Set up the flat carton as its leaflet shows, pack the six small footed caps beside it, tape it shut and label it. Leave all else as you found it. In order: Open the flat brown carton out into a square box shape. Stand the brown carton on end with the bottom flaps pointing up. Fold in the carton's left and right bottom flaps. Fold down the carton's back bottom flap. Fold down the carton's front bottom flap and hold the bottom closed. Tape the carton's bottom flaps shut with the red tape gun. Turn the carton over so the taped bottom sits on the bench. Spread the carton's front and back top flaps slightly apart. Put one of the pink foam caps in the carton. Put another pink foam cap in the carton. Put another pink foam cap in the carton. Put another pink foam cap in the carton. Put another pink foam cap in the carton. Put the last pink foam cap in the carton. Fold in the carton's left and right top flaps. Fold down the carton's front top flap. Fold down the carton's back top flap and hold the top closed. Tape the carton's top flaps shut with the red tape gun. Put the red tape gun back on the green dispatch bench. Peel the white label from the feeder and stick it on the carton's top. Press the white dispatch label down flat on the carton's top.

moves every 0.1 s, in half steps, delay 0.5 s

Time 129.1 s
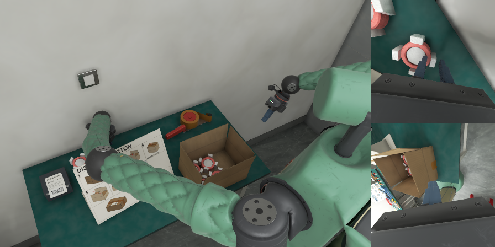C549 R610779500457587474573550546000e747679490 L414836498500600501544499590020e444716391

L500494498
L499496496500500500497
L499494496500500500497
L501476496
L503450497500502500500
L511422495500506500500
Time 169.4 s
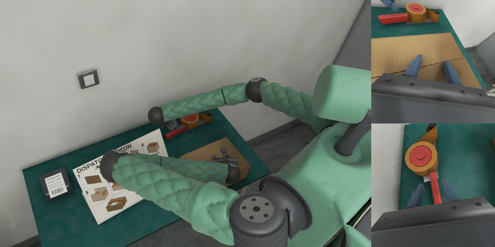C549 R507825529550577540562500421046e598737510 L560813470495558581600500506055e453727396

R504516501500498500460
R501504498500500500460
R501498498500500500473
hold
hold
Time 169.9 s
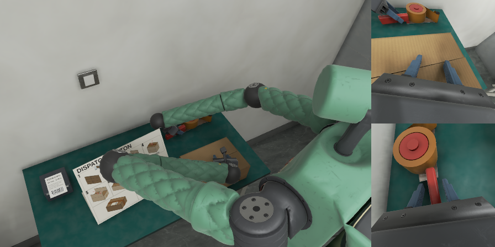C549 R509838531551577540562500421046e597742506 L560813470495558581600500506055e453727397

hold
R500494498
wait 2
R500494498502500500500
R499480496
R497458495
R494434493e490474511
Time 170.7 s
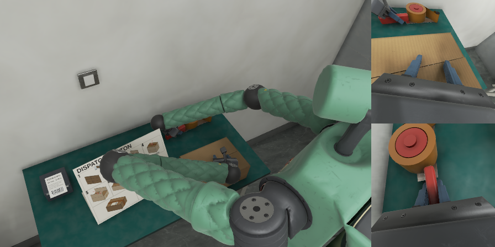C549 R509840531550577540562500422022e597744505 L560813470495558581600500506055e453727397

R491416490e489466515
R487404491e487464515
R487404489e484466512
R490400486500498498500e493464514
R499404480494494499500e502464518
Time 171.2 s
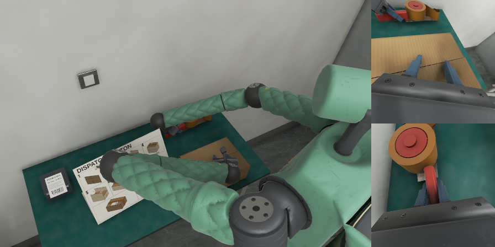C549 R508835531550577539562500422022e598742506 L560813470495558581600500506055e453727396

R512400472482488502500e525464527
R529400464470480503500e540446540
R538398454460474505500e547406552
R542398445454470507500e544382553
R539404437454470505500e544408539
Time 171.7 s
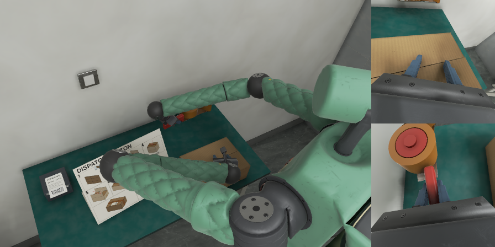C549 R506811528549578539563499422022e600733513 L560813470496558581600500506055e453727397

R534410428452470505500e542454523
R523418416450468506500e536484512
R516422410448466506500e524500505
R507430402450466506500e508506500
R499438393450466508500e495516495
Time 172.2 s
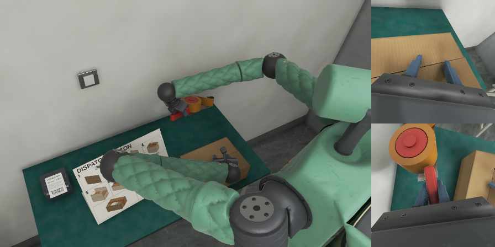C549 R514787516537591520579480441022e614713525 L560813470495558581600500506055e453727396

R491446385448468508500e479528489
R483454379448468508500e465538484
R475464378452468507500e452542479
R468472374452468507500e440552471
R464478373454470507500e432556465
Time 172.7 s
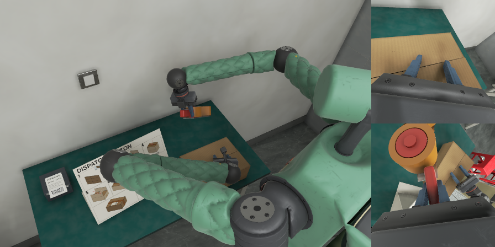C549 R519768494530594486592468479022e625707529 L560813470495558581600500506055e453727396

R461488378458474506500e427558460
R457492379461476507500e423558454
R459500386463478507500e424558450
R468516409470482503500
R477534440481488498500
